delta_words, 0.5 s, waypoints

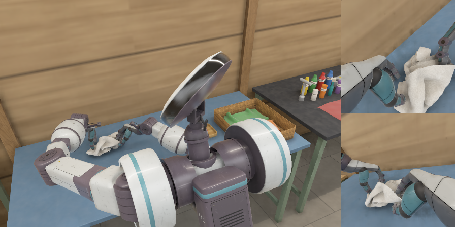R -358 1034 1301, -66 71 -24, -33 1 94, 36, tips 22 30 153, 30 86 154, 6 86 155. L -528 1057 1315, 3 99 -12, 18 -12 -98, 56, tips 21 -20 153, 30 -96 155, 5 -96 155. Base. Camera 1898, -2 55 84, 100 4 0

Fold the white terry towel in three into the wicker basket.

R left 6 down 7 near 2 tipaway 0 open 1t500499499i500500500m500500500 L down 11 tipaway 0 close 1t500500500i500500500 B500500500
